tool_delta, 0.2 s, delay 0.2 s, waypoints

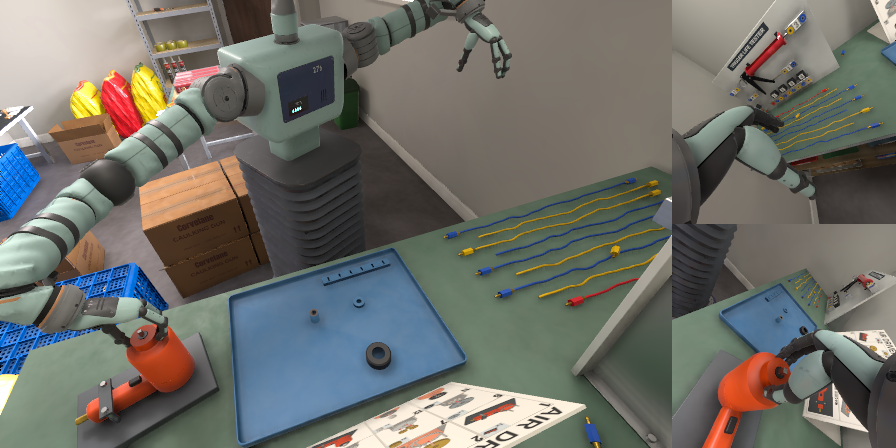R -364 456 298, 0 100 0, 96 0 29, 35, tips 12 14 105, 21 61 106, 6 62 106. L 310 247 813, 0 100 0, -68 0 74, 81, tips 13 10 103, 18 -89 104, 3 -90 105. Base. Camera 609, -6 64 77, 100 10 0

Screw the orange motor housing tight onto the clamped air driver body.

R501498501499500590482t507545479i497475492m498476490 L500500500500500500500 B500501500
